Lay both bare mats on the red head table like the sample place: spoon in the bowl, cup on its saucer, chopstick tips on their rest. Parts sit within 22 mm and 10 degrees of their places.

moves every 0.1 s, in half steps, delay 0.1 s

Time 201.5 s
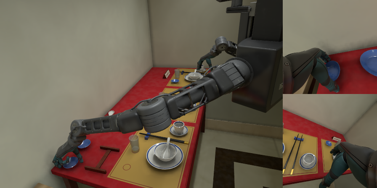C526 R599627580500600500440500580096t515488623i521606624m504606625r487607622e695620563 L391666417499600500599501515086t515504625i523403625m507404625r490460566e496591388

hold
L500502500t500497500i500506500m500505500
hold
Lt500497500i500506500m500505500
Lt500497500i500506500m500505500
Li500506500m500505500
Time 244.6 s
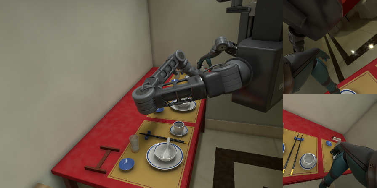C526 R599627580500600500440500580096t515488623i521606624m504606625r487607622e695620563 L564624500512597523405505532096t515512623i524394624m507394625r490460566e489596425

L438500407485494506500
L439498409486494508500
L439500409486494508500
L437500410485494506500
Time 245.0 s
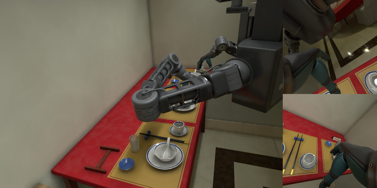C526 R599627580500600500440500580096t515488623i521606624m504606625r487607622e695620563 L550624479507599514404503527096t515512623i524394624m507394625r490460566e491589402

L437500410485494506500
L439498411487496506500
L446500420487496506500
L454500434489496505500
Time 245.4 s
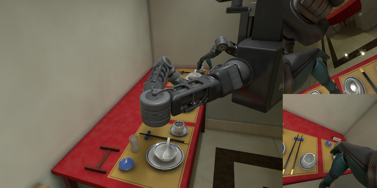C526 R599627580500600500440500580096t515488623i521606624m504606625r487607622e695620563 L537624460502600505403500523096t515512623i524394624m507394625r490460566e499580381

L466500454493496504500
L479500471494498502500
L490500486
hold
